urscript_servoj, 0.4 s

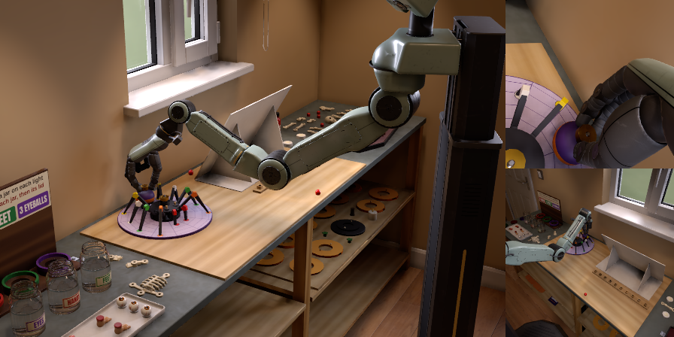R joints 18 48 72 16 -87 -23, 805 -164 94, -1 1 -100, 99 14 -1, 18, tips 19 37 149, 32 73 150, 8 74 150, -13 52 67. Torso joints 479. Base. Camera 281 1857 979, 9 -92 -37, -100 -9 1
servoj([0.3201, 0.8293, 1.2650, 0.2744, -1.5121, -0.3934])
rq_move(216)
set_thumb([0.019, 0.037, 0.149])
set_index([0.032, 0.073, 0.150])
set_middle([0.008, 0.074, 0.150])
set_ring([-0.013, 0.052, 0.067])
set_torso([0.479])
set_base([0.000, 0.000, 0.0000])

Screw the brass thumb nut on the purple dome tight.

servoj([0.2067, 0.7803, 1.3677, -0.1464, -1.5227, 0.2114])
rq_move(248)
set_thumb([0.021, 0.048, 0.145])
set_index([0.030, 0.068, 0.148])
set_middle([0.007, 0.068, 0.147])
set_ring([-0.013, 0.051, 0.068])
set_base([0.000, 0.000, -0.0001])
